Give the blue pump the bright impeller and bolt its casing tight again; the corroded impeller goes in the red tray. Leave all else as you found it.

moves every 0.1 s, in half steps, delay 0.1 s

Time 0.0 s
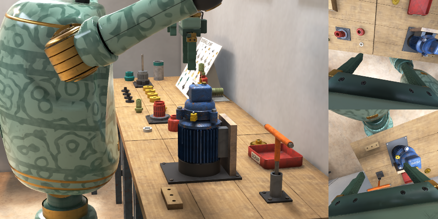C512 R521551616501600501493499600110e525499544 L509540718500600501508501400110e438482726

hold
B500503502
B500512506
B499523511
B498533515
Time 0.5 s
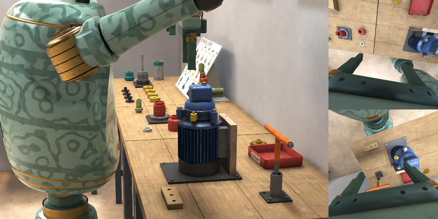C512 R521551619501600501492499600110e526499546 L508539721500600501509501400110e437482728

B498538518
L498500502 B498540519
B498537517
B499531514
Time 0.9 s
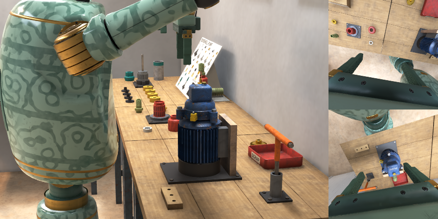C512 R518551641501600501487500599110e527499566 L499540742500600501514501401110e428482744

B499521510
B500510505
hold
hold
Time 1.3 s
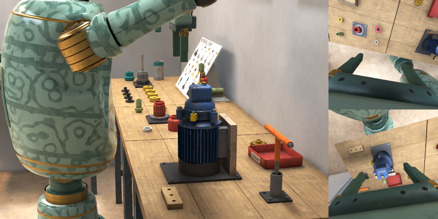C512 R516551651501600500484500599110e527499579 L495540751500600500517500401110e423482753

hold
hold
E500499
E497491
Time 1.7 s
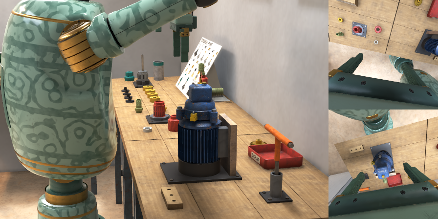C512 R516551651501600501484500599110e527499578 L495540751500600501517501401110e423482753

E493479
E491474
hold
hold
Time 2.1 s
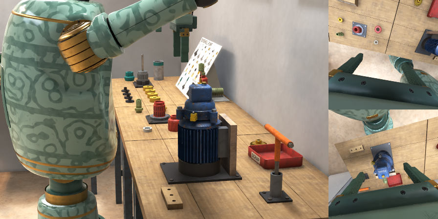C512 R516551650501600501484499599110e527499579 L495540750500600501517501401110e423482753

hold
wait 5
L498500502
L495500505498496498500
L492502509495494495500
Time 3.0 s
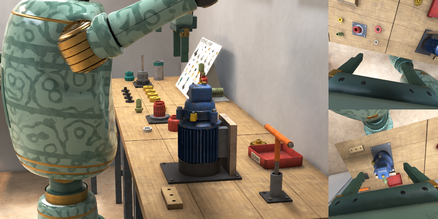C512 R516551650501600501484499599110e527499579 L495540751500600501517501401110e423482753

L488506514493492495500
L485510518493488495500e475530516
L485512518491486492500e470538521
L485516518487486492500e468544523
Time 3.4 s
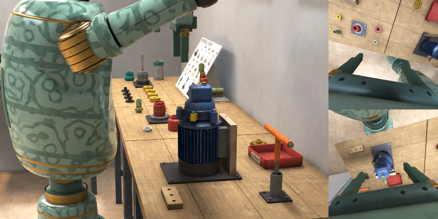C512 R516551650501600501484499599110e527499579 L493541754504600496523495403110e419486755

L485522518485486492500e468552523
L488530514483486491500e471560526
L494534509481486491500e475566526
L500538502479488493500e485574530
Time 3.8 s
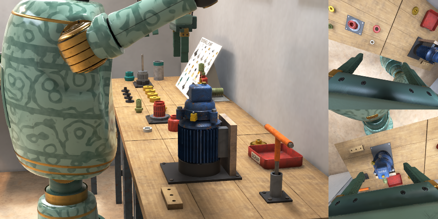C512 R516551650500600501484499599110e527499579 L490546757512598486532483407110e412498761

L507542493479492493500e495578530
L517542483479496493500e505580529
L527540474481500495500e520574528
L536538465482504497500e534574528
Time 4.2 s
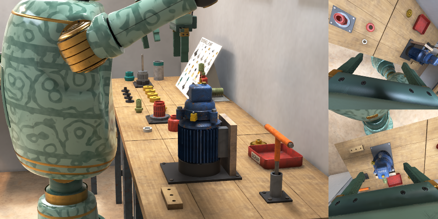C512 R516551650501600501484499599110e527499579 L492555756519594471537466413110e410514767

L542532456484506497500e547564524
L547526449488508498500e555554521
L549518445492512499500e562542518
L550510441498514500500e571530514
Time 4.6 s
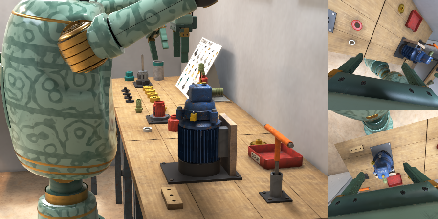C512 R516551650501600501484499599110e527499579 L501563748519589460533455417110e419528772

L548504443502516500500e573520510
Re498498500 L545498445506516499500e572504506
Re498498500 L541492450512514500500e569488501
Re500502500 L535488457516514501500e565474496
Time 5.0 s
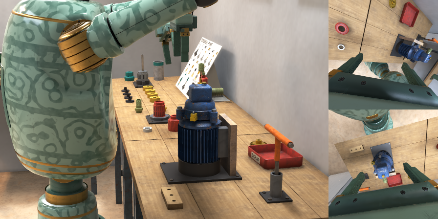C512 R516551650501600501484500599110e527499579 L511564736514590458523456413110e435532774

Re500502500 L528486466520512501500e560466494
L520486475522510504500e550460490
L513486484524506504500e543456487
L505486493523504506500e533454487
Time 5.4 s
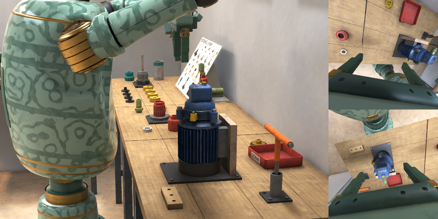C512 R516551650501600501484500599110e527499579 L518562728509595470515469406110e448525773

L502486500523504508500e527454486
L499484506523502508500e523458485
L496484510521500506500e514458486
L492486513519498505500e508462487
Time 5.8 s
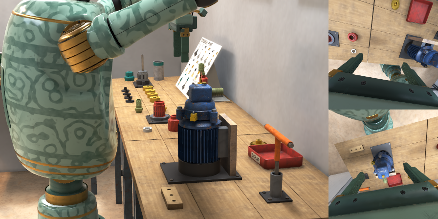C512 R516551650501600501484500599110e527499579 L519559728504599487514486402110e455516770

L494488513515498505500e508472489
L496492510512500504500e508480491
L497494506508500503500
hold
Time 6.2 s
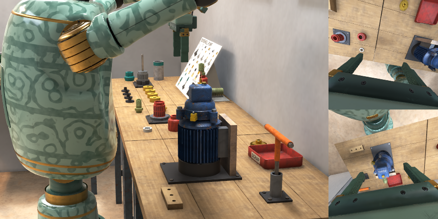C512 R516551650501600501484499599110e527499579 L518557730500600498515498401110e456509768

hold
hold
R522500479500516500495
R548502457500534500488
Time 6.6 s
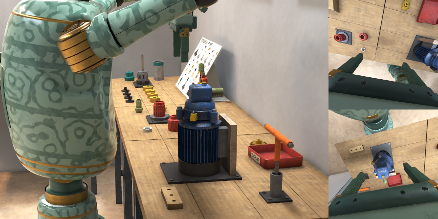C512 R516551650501600501485500599110e527499577 L518556730500600500515500401110e456508767

R567504436500548500500 L500498498
R579504426500556500492
R583504424498558500500
R584504422498560500492
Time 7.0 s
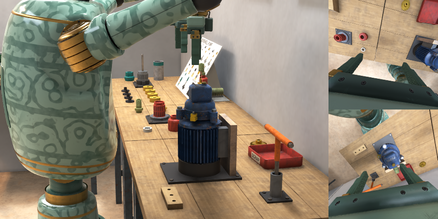C512 R529552638500600501517499599090e527501566 L518556730500600500515500401110e456509767

R584504422498560500500
R586510423498560498492
R583524426498562498500
R578540430500562500493
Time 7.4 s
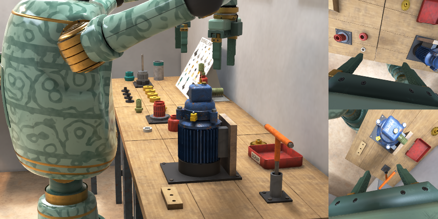C512 R547554622500600500557500582074e525504553 L518556730500600500515500401110e456509767

R574556433500562500500
R569566436498560498492
R567570438498560498500
R564570442498558500496
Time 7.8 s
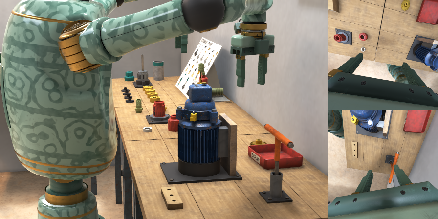C512 R564565607500600500588500548059e525512546 L518556730500600500515500401110e456509767

R555574450500550500500
R542574464500536498500
R524560480498520498500
R507542495
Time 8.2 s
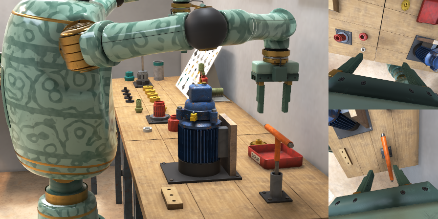C512 R576582596499600500599501511055e527523544 L518556730500600500515500401110e456509767

R498524502500500498500
R498510502
hold
hold
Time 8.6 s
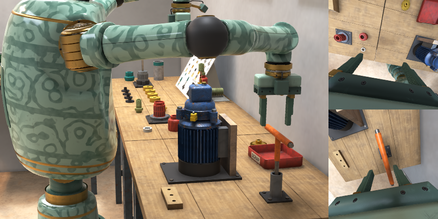C512 R576587595500600500599500510055e527525543 L518556730500600500515500401110e456508767

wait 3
R498498500
hold
R498498500
hold
hold
R509522510500494500493
R517548517500490500483
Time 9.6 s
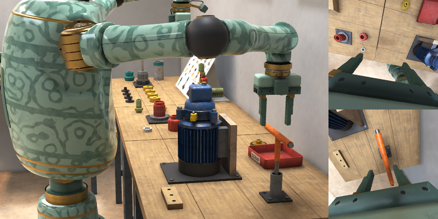C512 R576587596500600500599500511055e527525543 L518556730500600500515500401110e456508767

R514570512
R505576505500498500496
R498562500
R496542499
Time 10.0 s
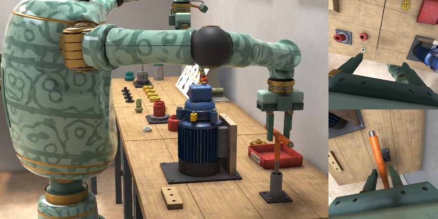C512 R579602598499600500599501515034e529533548 L518556730500600500515500401110e456508767

R498520500
hold
hold
R500498500500500500466
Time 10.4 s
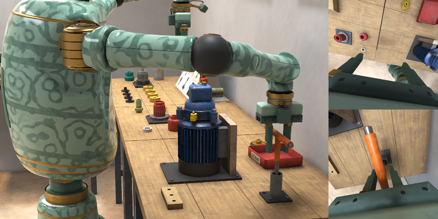C512 R579606598500600500599500515034e529535548 L518556730500600500515500401110e456508767

hold
hold
hold
R498494500
R498470500
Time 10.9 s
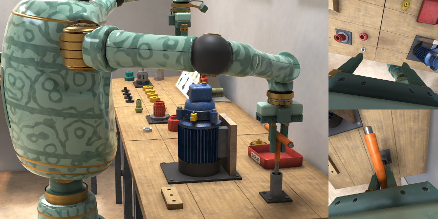C512 R579606598500600500599500515016e529535548 L518556730500600500515500401110e456508767

R500442500
R500424500
R498418500
R500428500
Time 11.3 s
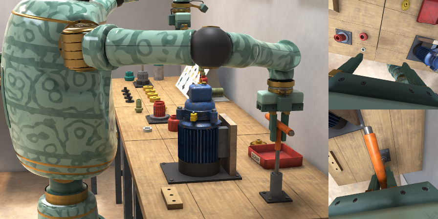C512 R579596598500600500599500515016e529530547 L518556730500600500515500401110e456508767

R500446500
R500470500
hold
R498496500
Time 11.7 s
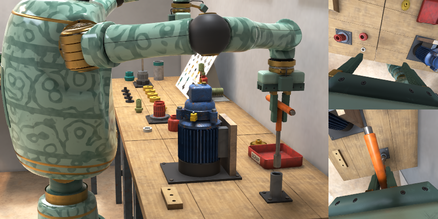C512 R579585598500600500599500515016e528524547 L518556730500600500515500401110e456508767

hold
hold
hold
R484474514
R467446529
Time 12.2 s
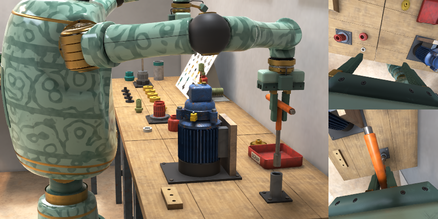C512 R579584598500600500599500515016e528523547 L518556730500600500515500401110e456508767

R453424541
R444414548
R441410551
R441408553
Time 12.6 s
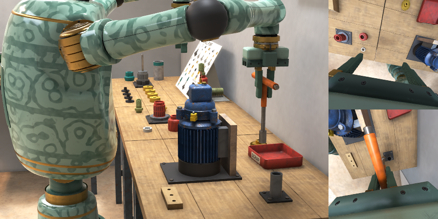C512 R569568607500600500599500515016e527516548 L518556730500600500515500401110e456508767

R438410555
R434418558
R428438569500500500500
R424464579e508486548
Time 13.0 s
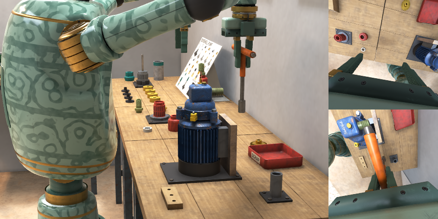C512 R553550621500600500599500515016e525503555 L518556730500600500515500401110e456508767

R426488581
R434504572
R456520546
R480528521
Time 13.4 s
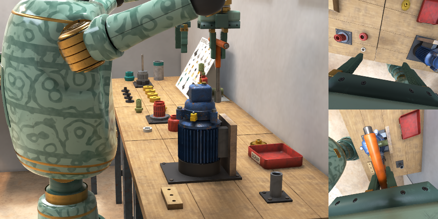C512 R541549635500600499599500515016e528503564 L518556731500600500515500401110e456508767

R495520505
R498508500
hold
hold
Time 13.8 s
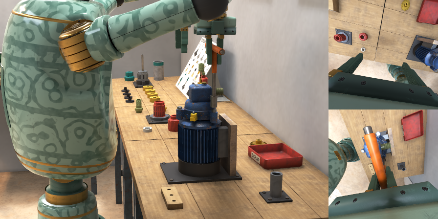C512 R539553637500600500599500515016e529506566 L518556730500600500515500401110e456508767

hold
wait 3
R500502500
R502506500
R502510498
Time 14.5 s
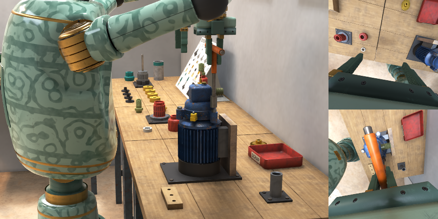C512 R539554637500600500599500515016e529506566 L518556730500600500515500401110e456508767

R500510498
R498508500
R498508500500496500500
R498504500500458500500
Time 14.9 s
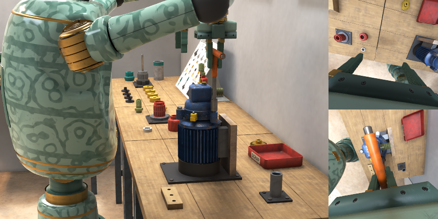C512 R540556637500600500599500516016e530508565 L518556730500600500515500401110e456508767

R500500498500412500500
R500498498500388500500
R500500498500388500520
R500500498500426500500
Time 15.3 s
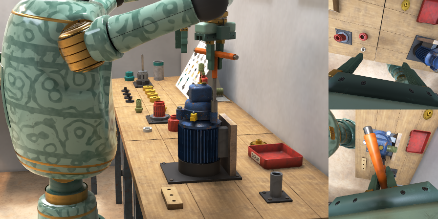C512 R540557637500600500577500564016e529506565 L518556730500600500515500401110e456508767

R500498498500470500500
hold
hold
R498500500
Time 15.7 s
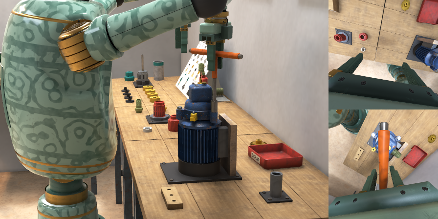C512 R540557636500600500552500585036e528505565 L518556730500600500515500401110e456508767

hold
hold
R500460502
R503422505
R512408502
